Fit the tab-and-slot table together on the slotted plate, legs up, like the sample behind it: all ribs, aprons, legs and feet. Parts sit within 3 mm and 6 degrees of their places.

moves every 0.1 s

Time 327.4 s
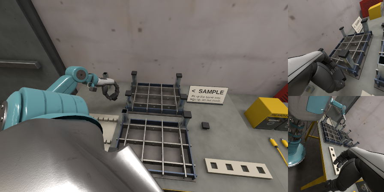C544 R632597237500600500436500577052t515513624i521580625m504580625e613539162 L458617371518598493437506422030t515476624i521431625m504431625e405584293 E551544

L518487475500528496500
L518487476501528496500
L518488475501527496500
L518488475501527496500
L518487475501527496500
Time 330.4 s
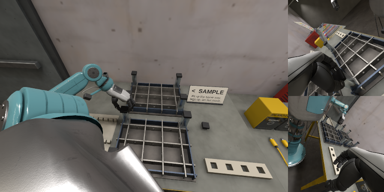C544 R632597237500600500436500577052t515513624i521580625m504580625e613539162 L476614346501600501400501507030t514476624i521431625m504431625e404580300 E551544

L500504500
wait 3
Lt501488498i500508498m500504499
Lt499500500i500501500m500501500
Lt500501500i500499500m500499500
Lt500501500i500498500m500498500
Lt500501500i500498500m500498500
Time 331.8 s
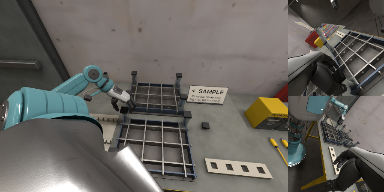C544 R632597237500600500436500577052t515513624i521580625m504580625e613539162 L476615345501600501400501508051t515487624i522420626m504420625e404580299 E551544

hold
hold
L500497500
L500491500
L498482504
L495473510
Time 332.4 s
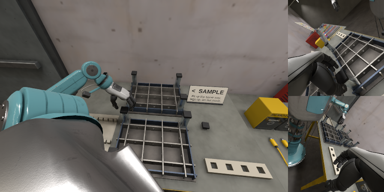C544 R632597237500600500436500577052t515513624i521580625m504580625e613539162 L475612346501600501400501508052t515487624i521420626m504420625e404579301 E551544

L492473517500494500500t500497500i500502500m500501500
L490482520500483500500t500493500i499505500m500502500
L488493523500474500500t500498500i500502500m500501500
L485500529500470499500t500501500m500501500
L482502535500469499500i500498500
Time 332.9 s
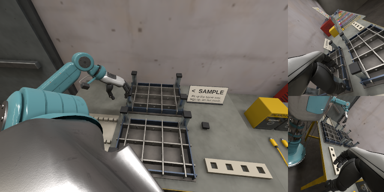C544 R632597237500600500436500577052t515513624i521580625m504580625e613539162 L469604359502600501405502470047t515484624i521423626m504421625e403579301 E551544

L481503538501468500500
L481504538501468500500
L481504538501469500500
L481504538500469500500
L481504538500469500500
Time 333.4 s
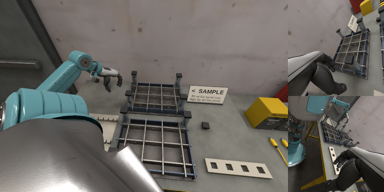C544 R632597237500600500436500577052t515513624i521580625m504580625e613539162 L458606379501600502436502423048t515485624i521422626m504421625e405580302 E551544

L480504540501471500500
L479504541501475500500
L478504544501480500500
L477505546501485500500e507489524
L477505548501489501500
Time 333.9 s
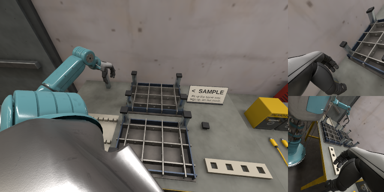C544 R632597237500600500436500577052t515513624i521580625m504580625e613539162 L447608401501600502469503405048t515485624i521421626m504421625e409578312 E551544

L476505549501491501500
L476505549501491500500
L476505549501490500500
L478505546501490501500
L480505542501491501500
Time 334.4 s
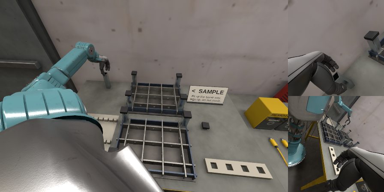C544 R632597237500600500436500577052t515513624i521580625m504580625e614539162 L434611425501600502485502401048t515485624i521421626m504421625e416569328 E551544

L483506532501494501500
L489508518501497501500
L495508507501499501500
L499505502
hold
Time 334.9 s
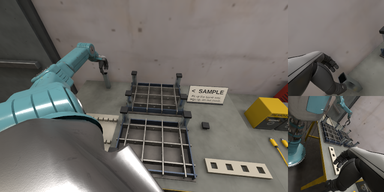C544 R632597237500600500436500577052t515513624i521580625m504580625e614539162 L430614432500600503490503401048t515485624i521421626m504421625e422564335 E551544

hold
hold
L499504501500501500500
L499510501500502500500
L499518500501502500500
L499522500501502500500
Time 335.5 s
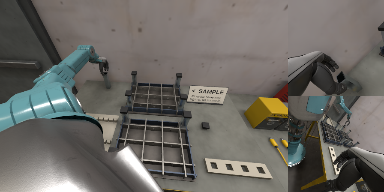C544 R632597237500600500436500577052t515513624i521580625m504580625e613539162 L430618432500600504488504401048t515485624i521421626m504421625e423566335 E551544

L499520500
L500513500
L501507500
L500503500
hold
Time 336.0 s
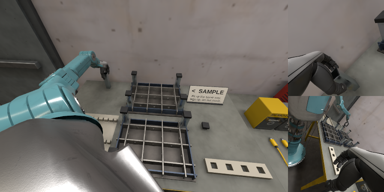C544 R632597237500600500436500577052t515513624i521580625m504580625e613539162 L430624432500600504486504401048t515485624i521421626m504421625e425569335 E551544

Lt500497500i500503500m500503500
Lt500491500i500509500m500508500
Lt500488500i500513500m500512500
Lt500489500i500513500m500512500
Lt500490500i500512500m500512500
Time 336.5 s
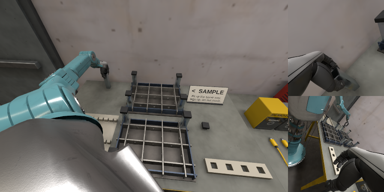C544 R632597237500600500436500577052t515513624i521580625m504580625e613539162 L430624432500600504487504401027t515475625i521433626m504433625e425569335 E551544

Lt500498499i500504499m500500499
Lt501488496i500508497m501501498
Lt502478493i499512495m501504497
Lt502476493i499514495m500506498
Lt502476493i499516495m500508498
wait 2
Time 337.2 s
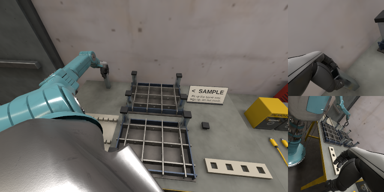C544 R632597237500600500436500577052t515513624i521580625m504580625e613539162 L430624432500600504487504401024t515474624i521435626m504434625e425569335 E551544

hold
L500494500
L500487500
L502474499
L507464496e485484498
L518459491500501500500
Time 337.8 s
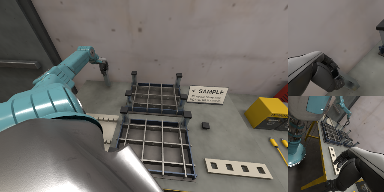C544 R632597237500600500436500577052t515513624i521580625m504580625e614539162 L431615431500600504487504401024t515474624i521435626m504434625e421565334 E551544

L530461484499503500500
L540473479499508500500
L546485475499512501500
L550494473499513501500
L551497474499511501500
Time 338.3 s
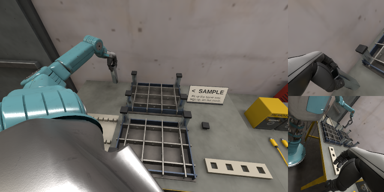C544 R632597237500600500436500577052t515513624i521580625m504580625e614539162 L452603421499600504472503404024t515474624i521435626m504434625e416565331 E551544

L551499473499510500500
L551498473499510500500e502497503
L551498473499510500500e503492506
L550497473500510501500e505489509
L550497472500510500500e507486511
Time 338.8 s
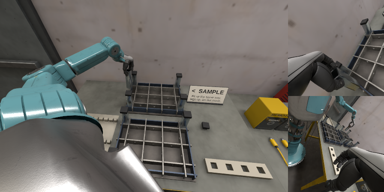C544 R632596237500600500436500577052t515513624i521580625m504580625e614539162 L478603408497600503456502410024t515474624i521435626m504434625e418562333 E551544

L549498471499510500500e509485512
L547498468499511500500e510485512
L545497466499511501500e512492511
L542497463499511501500t504477493m500508497e515506508
L541497462500511500500
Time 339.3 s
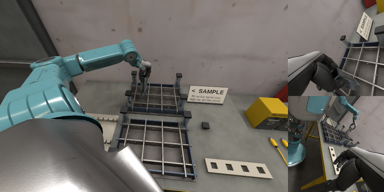C544 R632597237500600500436500577052t515513624i521580625m504580625e613539162 L502602391496600503440500420024t515474624i521435626m504434625e424558338 E551544

L537498460500513500500
L533498461500516501500
L527498464502521501500
L522498467503525501500
L518498467503527501500
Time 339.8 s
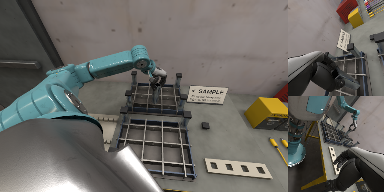C544 R632597237500600500436500577052t515513624i521580625m504580625e613539162 L518602372495600507418500443024t516474624i521435626m504435625e430566340 E551544

L517498467503528501500t501477492i499517494
L516498466503528501500
L515498465503528501500
L514498464503528501500
L512498464504527501500
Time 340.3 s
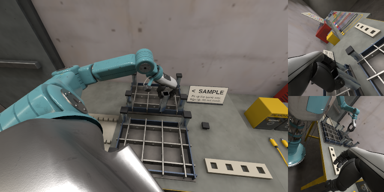C544 R633597237500600500436500577052t515513624i521580625m504580625e614539162 L527602355499599515400500491024t516474624i521435626m504435625e433567341 E551544

L511498463504527501500
L510498462503527502500
L509499461503528502500
L508499461503528501500
L507498460503527501500
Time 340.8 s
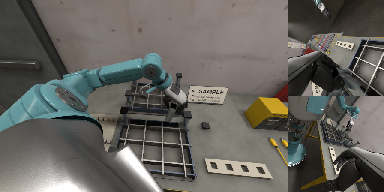C544 R632597237500600500436500577052t515513624i521580625m504580625e613539162 L533601335505598520408496540024t516474624i521435626m504435625e441572342 E551544

L506498460504527501500
L507498460504527502500
L507498460503528502500
L507498460503528501500
L506499461503527501500
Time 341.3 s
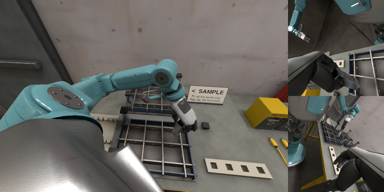C544 R632597237500600500436500577052t515513624i521580625m504580625e613539162 L537601314513597522439490578024t516474624i521435626m504435625e455577343 E551544

L506498461504527502500
L506498460504527502500
L507498461503527501500
L507499463503527501500
L505500471503527501500t500477493
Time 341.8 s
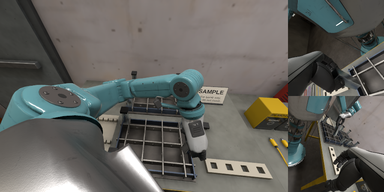C544 R632597237500600500436500577052t515513624i521580625m504580625e613539162 L541600294522596520483483597024t516474624i521435626m504435625e475580340 E551544

L503503478503524501500
L503513481502515501500
L503521482
L502521488
L500515495
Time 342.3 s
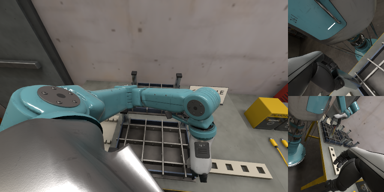C544 R632597237500600500436500577052t515513624i521580625m504580625e613539162 L543608285524595518506480598024t515474624i521435625m504434625e483584336 E551544

L500508499
hold
hold
hold
L498505499500500497500
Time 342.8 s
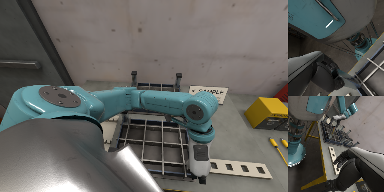C544 R632597237500600500436500577052t515513624i521580625m504580625e613539162 L543610284525595518506480598024t515474624i521435625m504434625e482585336 E551544

L496510498500500494500
L495509496
L494504495
L494501495
L494500495
